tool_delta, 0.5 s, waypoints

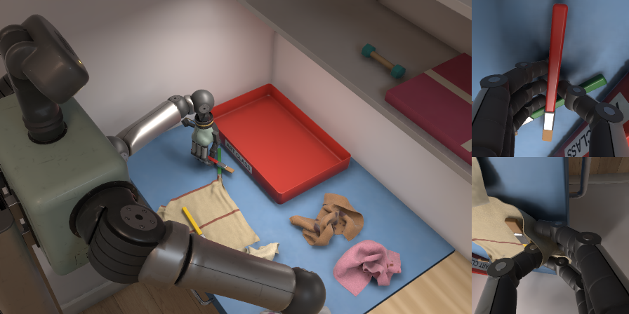R -115 1317 869, -12 81 57, -86 20 -46, 0, tips 0 -4 142, 23 -8 143, 0 9 150, -23 -7 143. L -85 1326 1254, 6 100 -6, 64 1 76, 9, tips 0 16 145, 23 -10 146, 0 -11 146, -23 -10 147. Base. Camera 1349, 0 73 69, 100 -1 0

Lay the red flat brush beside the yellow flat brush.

R500500500t500510495i500500500m500482492r500500500 L497496479500501501491t500491496i500505498m500504498r500505498 B500500500
